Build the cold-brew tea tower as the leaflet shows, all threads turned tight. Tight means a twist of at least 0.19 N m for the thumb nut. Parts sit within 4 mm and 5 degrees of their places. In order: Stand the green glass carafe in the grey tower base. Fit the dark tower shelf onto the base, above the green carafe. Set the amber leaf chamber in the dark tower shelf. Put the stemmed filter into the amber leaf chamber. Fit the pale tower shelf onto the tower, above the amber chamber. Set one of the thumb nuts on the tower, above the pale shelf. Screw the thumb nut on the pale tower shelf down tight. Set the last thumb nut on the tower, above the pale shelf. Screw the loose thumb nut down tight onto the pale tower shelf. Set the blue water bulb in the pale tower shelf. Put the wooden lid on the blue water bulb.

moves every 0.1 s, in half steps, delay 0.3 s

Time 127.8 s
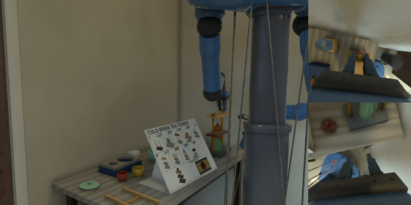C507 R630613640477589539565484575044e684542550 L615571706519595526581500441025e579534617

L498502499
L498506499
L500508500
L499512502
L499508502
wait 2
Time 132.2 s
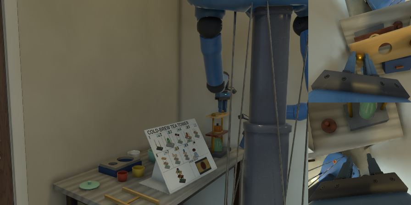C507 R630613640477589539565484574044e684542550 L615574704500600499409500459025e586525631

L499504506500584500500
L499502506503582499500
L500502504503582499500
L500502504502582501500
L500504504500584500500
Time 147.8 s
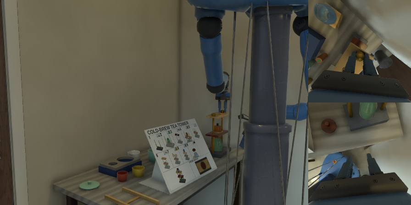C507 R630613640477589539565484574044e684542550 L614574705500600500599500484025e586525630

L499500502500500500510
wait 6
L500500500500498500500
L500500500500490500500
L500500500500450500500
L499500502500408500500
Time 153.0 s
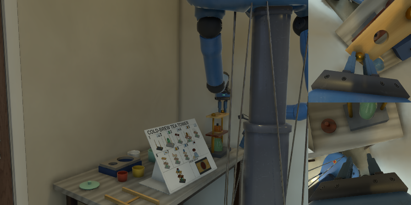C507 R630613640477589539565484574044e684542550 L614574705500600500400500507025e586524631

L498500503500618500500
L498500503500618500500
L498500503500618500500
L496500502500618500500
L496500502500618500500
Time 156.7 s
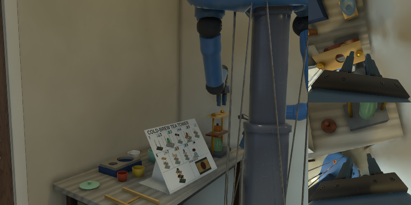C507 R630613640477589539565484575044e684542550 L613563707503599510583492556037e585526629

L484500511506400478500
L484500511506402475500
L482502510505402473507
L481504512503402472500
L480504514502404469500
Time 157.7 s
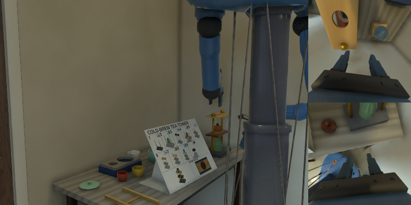C507 R630613640477589539565484575044e684542550 L603563713508595532417489554059e578533621

L471514517499406460508
L470514519497406458500
L470518519495406457500
L467520520495408457500
L467522520496408456507
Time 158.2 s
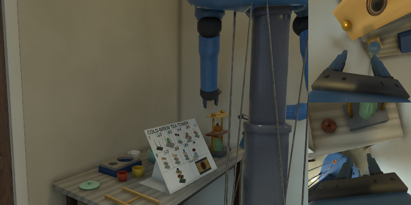C507 R630613640477589539565484575044e684542550 L596566718509592539408523467074e575534619

L466526522496408456500
L466526522495408455500
L464528520493408454500
L465530523493410454513
L464530525493410454500
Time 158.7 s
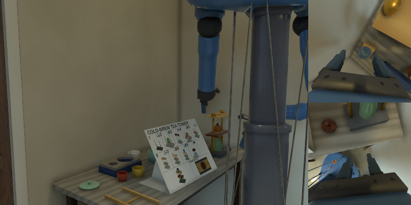C507 R630613640477589539565484575044e684542550 L587572723510589544482545412081e571534620

L463530522494410452500
L464530520493416454500
L470528519493424458500
L477520514495442469500
L485514510496460479500
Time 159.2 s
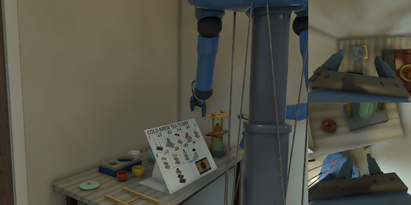C507 R630613640477589539565484574044e684542550 L577581730511588547572525436094e568533622

L492506505498480487500
L497500501
hold
hold
R500500500
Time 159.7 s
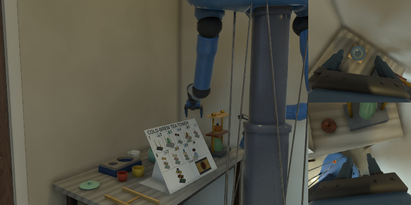C507 R630613640477589539565484575044e684542550 L571586734512587548597500477094e565531625

R500510500e500510500 L500510500e501510498
R500524500e500526500 L500526500e500526500
R500540500e500538500 L500540500e500538500
R500548500e499542502 L500548500e502542501
R500550500e499542502 L500548500e502542501
R500542500e500540500 L500542500e500540500
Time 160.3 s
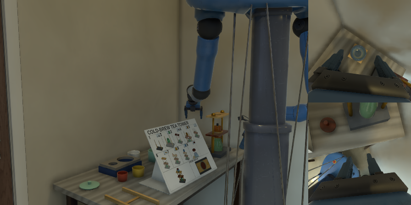C507 R630616640477589539565484575044e684545551 L571589733512587548597500477094e565534625

R500536500e500540500 L500538500e500540500
R500528500e501540498 L500528500e501540498
R500514500e502526497 L501512498e501528498
hold
hold
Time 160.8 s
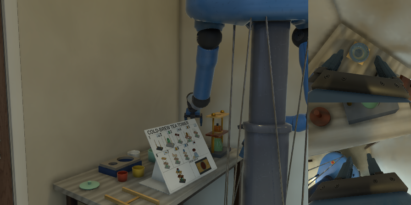C507 R630628640477589539565484575044e683557551 L571602733512587548597500476094e565545625

hold
hold
L501518505500498500500
L504536509
L504546512
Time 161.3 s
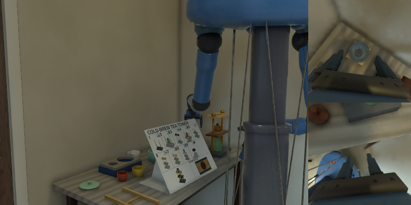C507 R630630640477589539565484574044e684560550 L571603733512587548597500477094e565549625

L505554515
L504556516
L502550515
L503540511
L503528507
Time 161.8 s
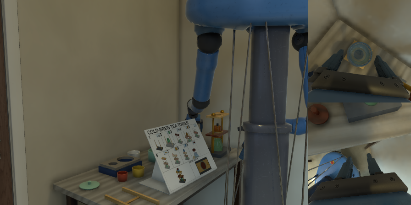C507 R630630640477589539565484574044e684560551 L572613736512587548597500477094e566546629

L501512503
hold
hold
L500500500502498501481
hold
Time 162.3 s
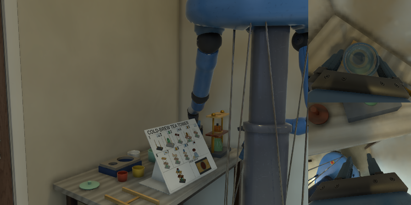C507 R630630640477589539565484575044e684560551 L573623739512587548597500477094e566540637

L500500500500500500500
hold
hold
hold
hold
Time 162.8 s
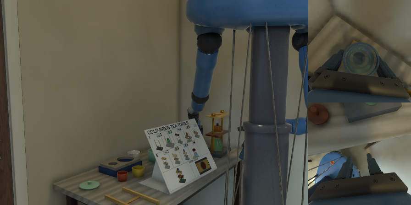C507 R630630640477589539565484575044e684560551 L573623739511587549598500478086e566540637

hold
R501494498 L500494500e500494500
R501482498e500482500 L500482500e500482500
R500466500e500468500 L500464500e500468500
R498456499e500460500 L501452498e499462497
R498454499e500458500 L499450497e500460496
R501460498e500458500 L499458497e499456502
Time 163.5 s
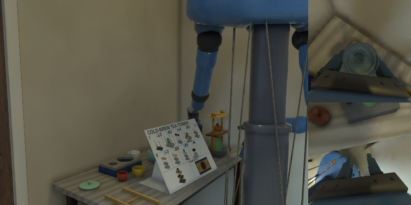C507 R630627640477589539565484575044e684558550 L573621739511587549598500478085e566538637

R500474500e499470502 L500474500e500464504
hold
R500500500
L500498500
hold
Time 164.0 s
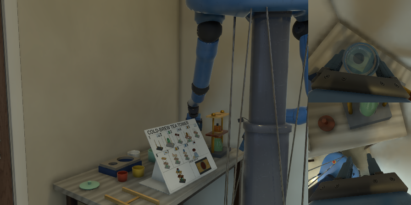C507 R630618640477589539565484574044e684547550 L573611739511587549598500478085e566527637

hold
L501476498500502500500
L504454493500504500500
L511434481500506500500
L519418469500508500500
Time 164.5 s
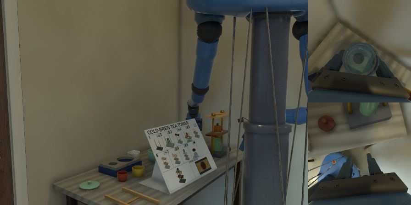C507 R630618640477589539565484575044e684547550 L573610739511587549597500478085e566527637

L527404455500512500500
L535398446500514500500
L537396443500516500500
L537396443500518500500
L539398439500516500500
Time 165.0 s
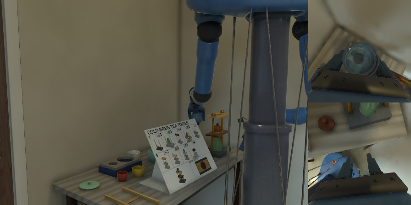C507 R630618640477589539565484575044e684547550 L578589731515587548595500470085e567537624

L544402435498516499500
L550416425498516499500
L555430416500516500500
L560452412500516500500
L562474413498514499500
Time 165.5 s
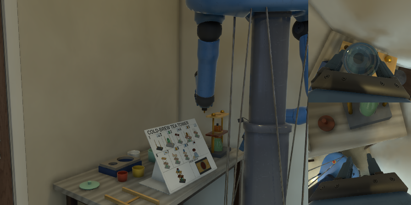C507 R630618640477589539565484575044e684547550 L588561714522586545590501456085e569542614

L550502429498510499500
L534528451498508499500
L520544475498506499500
L507546492
L500536500
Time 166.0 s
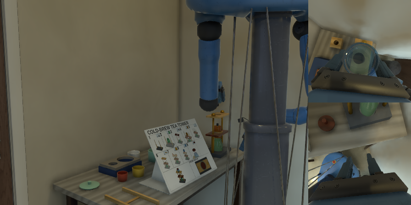C507 R630618640477589539565484575044e684547550 L603554692527587542584501446085e572546603

L500522500
L501508498
L501502498
hold
hold
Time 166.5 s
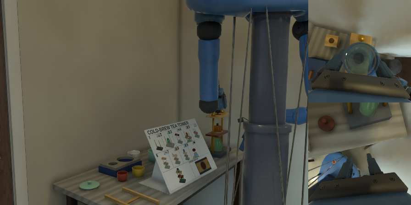C507 R630618640477589539565484575044e684547550 L604564690528587541583500444085e571548596

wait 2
L501504498
L501508498
L501508498
L501508498
L499510497
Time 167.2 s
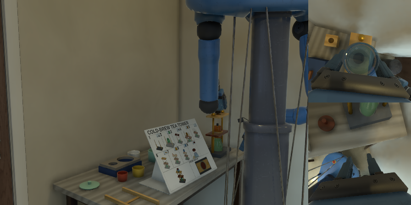C507 R630618640477589539565484575044e684547550 L605565690528587541583500444085e571548596

L498510499
L500510500
L500510500
L501510498
L501508498
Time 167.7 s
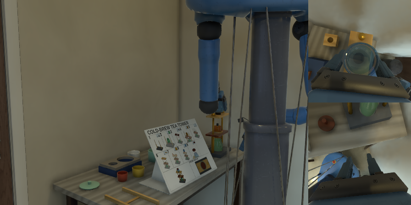C507 R630618640477589539565484575044e684547550 L605568690528587541583500444085e570548594

L500508500
L498508499
L498506499
hold
hold
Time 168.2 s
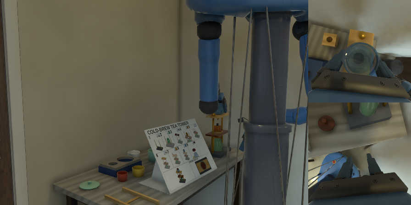C507 R630618640477589539565484575044e684547550 L605571690528587541583500444085e570548593

L500502500500500500510
hold
hold
L500500500
R490498501500498500500 L499490497
R472494504497492501500 L495474490
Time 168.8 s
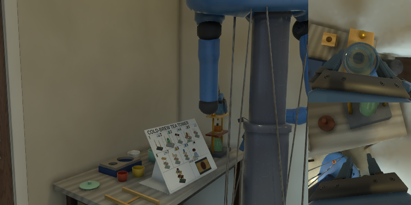C507 R630618640477589539565484575044e684547550 L605572690528587541583499444094e570548593

R446490507495486504500 L489462484
R417486510491478506500 L485452479
R397486512490472508500 L480446479
R384490514490470508500 L474444482499496502500
R381498515490472508500 L460444490500490504500
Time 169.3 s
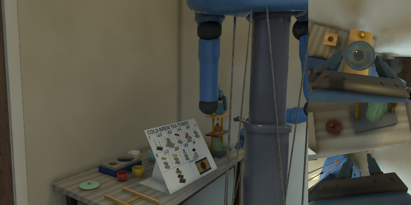C507 R621616641472590534559488580044e682548554 L603565687528587541583500444094e570548593

R386508515492476509500 L434450500500486507500
R404516512495482509500 L412464517499480509500
R434520509497488505500 L398484534501476510500
R461522507500492504500 L392502544503476511500
R481518505 L394520553503476511500
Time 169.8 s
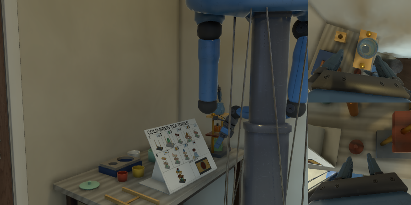C507 R590616645459589518538498593044e668549574 L590551685521587544587503451094e569548595

R493510500 L400526557504476512500
R498504499499500502500 L409528555504478512500
L424524548504480509500
R502500501 L443518536503486507500
L465512523504492505500
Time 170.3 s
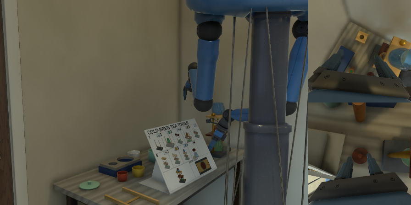C507 R582621646456588516533500594044e661548581 L562554698502588548595513472094e565546602

L485506510503496502500
hold
hold
hold
R495516501
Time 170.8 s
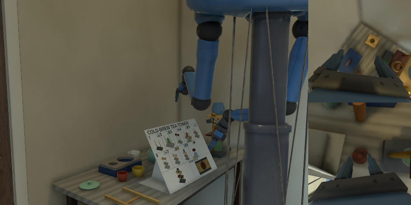C507 R582621647455588515533500594044e661548581 L550557705494586550597517482094e562545606

R489532503
R485540505
R485544505
R486538503
R492526502
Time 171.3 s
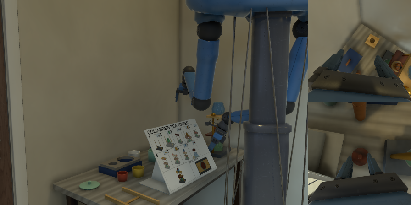C507 R581626647455588515533500594044e659547583 L551557705494586550597517482094e563545606

R497514501
hold
hold
R500498500500500500464
hold
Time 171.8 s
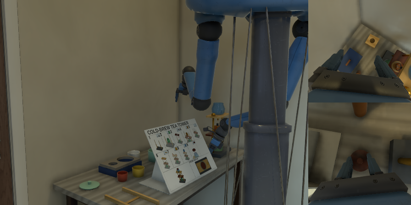C507 R578634648455588515533500594044e654545588 L551557705494586550597517482094e563545606

hold
hold
hold
hold
hold
hold
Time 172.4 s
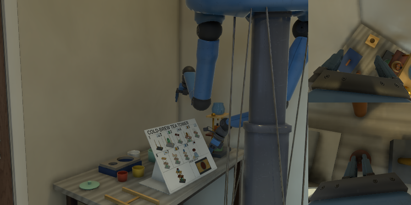C507 R578633648456588515533500594017e654545588 L551558705494586550597517482094e563545606

R500480500
R501456498
R504430493500504500500
R506410487500510500500
R509392485500512500500
R515384483498514499500 L500498500
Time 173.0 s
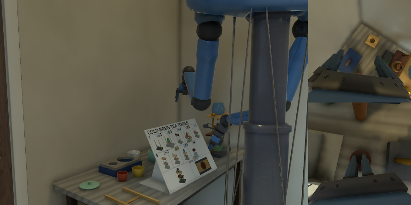C507 R578627648456588515533500594016e656546586 L551558705494586550597517482094e563545606

R520380491498514499500
R521380501500514500500
R525382513500512500500
R529386522500512500500
R530386532500512500500
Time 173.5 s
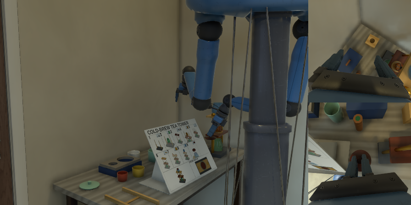C507 R583592645458588522546500589016e664549576 L551557705494586550597517482094e562545606

R532388540498512499500
R535394551498512499500
R537400562501512498500
R540414573501514498500
R543430584500516500500
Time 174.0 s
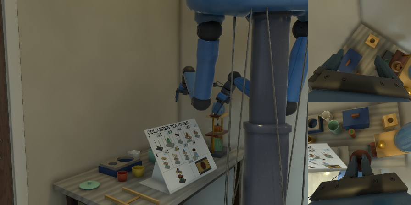C507 R591564652460588525555501584016e661548581 L551557705494586550597517482094e562545606

R543458591500518500500
R540484589500518500500
R530502574500514500500
R521508555501510498500
R513506533503508499500
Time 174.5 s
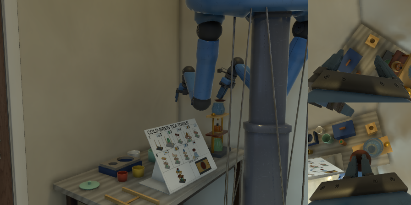C507 R603546677465588531568501573016e655541602 L551557705494586550597517482094e563545606

R507502516
R503502507
hold
hold
hold
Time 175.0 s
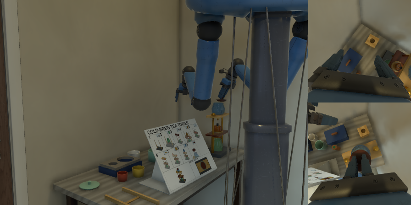C507 R607548686467588534572500569016e655539605 L551557705494586550597517482094e563545606

hold
R498500499
R496502502
R494504506
R493504508
R493504508
R493502508
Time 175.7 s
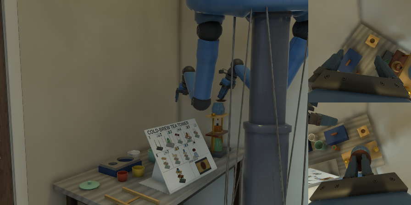C507 R606548686467588534572500569016e655539606 L551557705494586550597517482094e562545606

R491502506
R491504506
R494504506
R495504504
R495506504
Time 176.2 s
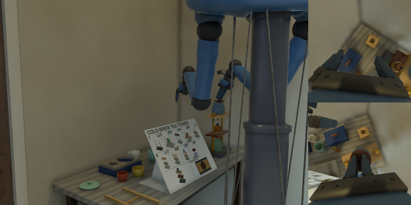C507 R604550689467588534572500569016e654538607 L551557705494586550597517482094e562545606

R498510503
R500510500
R501510498
R501508498
hold
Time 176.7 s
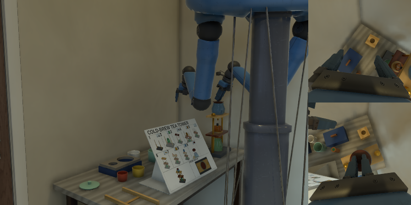C507 R603552690467588534572500570016e653538607 L551557705494586550597517482094e562545606

hold
hold
R500500500500500500518
hold
hold
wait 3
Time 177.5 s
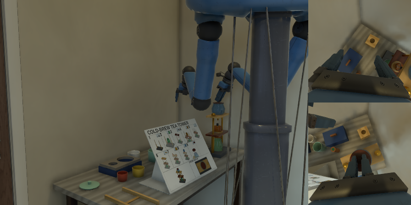C507 R603553690467588534572500569016e654539607 L551557705494586550597517482094e562545606

R501490498
R504472493
R514460485
R525462473501500498500
R543474456505500496509
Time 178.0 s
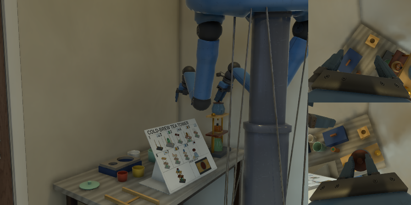C507 R603552689467588534572500569034e654538607 L551557705494586550597517482094e562545606

R564492433507502492500
R577508418508502491526
R578518417509502489500
R571522426507502488500
R553520443504502489500
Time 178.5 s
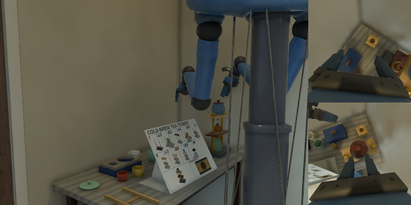C507 R612545679470588537572495569034e658542600 L550558705494586550597517482094e562545606

R535516461501502491500
R521512477
R511506490499500497500
hold
hold
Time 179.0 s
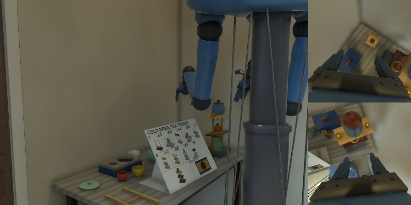C507 R629549661479588543573485567060e667548581 L551557705494586550597517482094e562545606

hold
hold
hold
R500500500
hold
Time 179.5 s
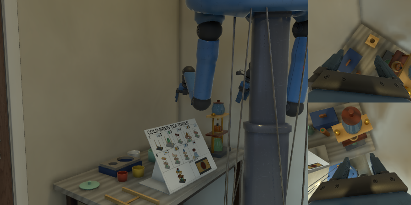C507 R631550660480588542572484567060e668549579 L551557705494586550597517482094e562545606

hold
hold
hold
hold
hold
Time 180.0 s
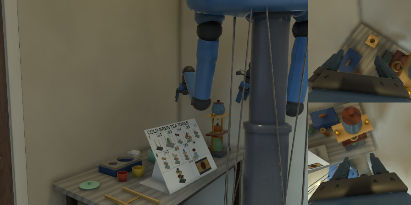C507 R631550660480588542572484567060e668549579 L551557705494586550597517482094e562545606

done
